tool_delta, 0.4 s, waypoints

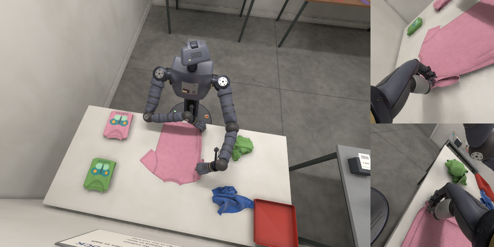R 131 1277 552, 3 100 -1, 98 -3 -17, 2, tips 15 40 123, 21 56 125, 4 57 124, -12 52 122, -28 54 109. L 119 1216 214, 1 100 1, 100 -1 0, 0, tips 15 -51 119, 24 -57 126, 4 -56 125, -12 -50 122, -28 -52 109. Base. Camera 1298, 0 91 42, 100 -1 0

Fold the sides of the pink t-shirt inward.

R501495483500500500498t501506498i500496499m500499500r500500500l500501500 L506472474500500500500t506473483i495525488m501511495r500499500l500500500 B500500500
